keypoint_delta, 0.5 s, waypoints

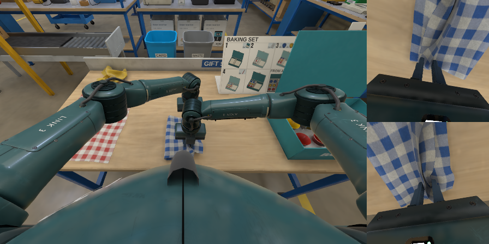R 22 519 291, -3 100 0, 100 3 1, 20. L 29 520 437, 1 100 -1, -100 1 -4, 20. Base. Head 0 52. Camera 543, 0 78 62, 100 0 0

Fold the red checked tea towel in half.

R510500500485500500516501501 L510500500485500499517500500 B500500500 E499500
